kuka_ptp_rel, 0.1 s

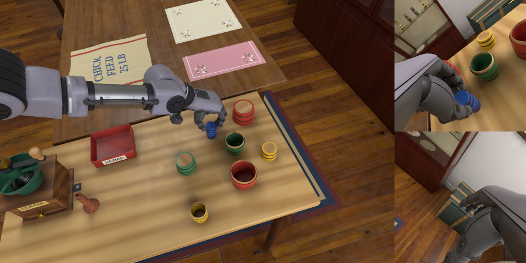R joints 28 -15 57 161 50 -170, 623 -9 216, 0 0 -100, 100 0 0, 96, tips 15 -12 123, 26 105 124, 5 106 125, -16 106 122, -40 102 103. L joints -21 17 83 28 -26 -14, 305 381 55, 0 0 -100, -100 8 0, 25, tips 15 -26 125, 22 -65 126, 5 -66 126, -11 -40 67, -27 -38 60. Torso joints 703. Base. Camera 172 -55 664, 12 57 -81, 93 -34 -11

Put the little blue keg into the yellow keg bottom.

L: PTP_REL {A1 0.00, A2 0.09, A3 0.04, A4 0.41, A5 -0.06, A6 -0.48}
L: GRIP(10.1)
L: SET_thumb({thumb_x 0.3, thumb_y -6.6, thumb_z -1.6})
L: SET_index({index_x 0.3, index_y 1.1, index_z -0.7})
L: SET_middle({middle_x 0.0, middle_y 2.9, middle_z -1.9})
L: SET_ring({ring_x 0.0, ring_y 0.0, ring_z -0.9})
L: SET_little({little_x 0.0, little_y 0.0, little_z -1.3})
